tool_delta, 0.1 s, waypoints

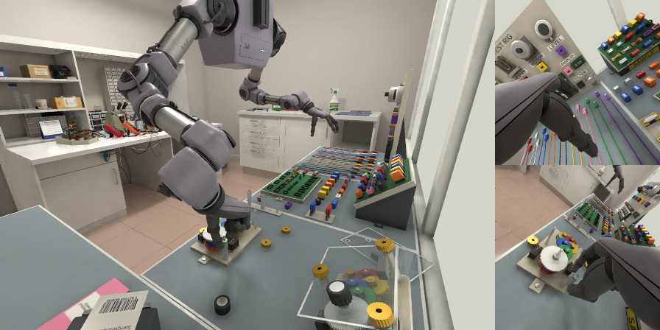R -54 325 437, 2 100 0, 54 -1 84, 12, tips 15 28 124, 22 65 126, 5 43 74, -11 40 65, -27 38 59. L 382 201 1117, 20 97 -13, -81 24 53, 96, tips 15 12 123, 26 -105 124, 5 -106 125, -16 -106 122, -40 -102 103. Base. Camera 391, 0 31 95, 100 1 0

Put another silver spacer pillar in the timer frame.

R502514465500500500499t500501500i500498500m500500500r500500501l500500500 L501500500 B500500500
